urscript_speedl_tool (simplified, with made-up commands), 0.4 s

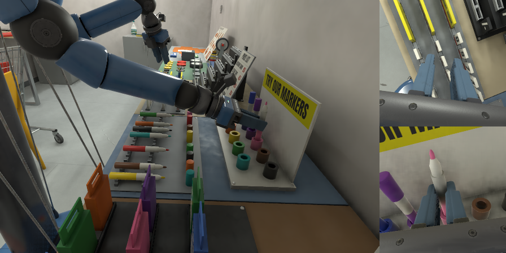R 208 256 525, 95 29 -8, -9 0 -100, 15. L -105 173 923, 22 90 38, 86 0 -50, 27. Base. Camera 346, 2 47 88, 100 -5 0

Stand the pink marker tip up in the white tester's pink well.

right: speedl(in_tool([-0.045, 0.001, 0.013, -0.01, 0.01, -0.02]), a=5)
right: rq_move(182)
left: speedl(in_tool([0.000, 0.000, 0.000, 0.00, 0.00, 0.00]), a=5)
left: rq_move(182)
set_base([0.000, 0.000, 0.000])
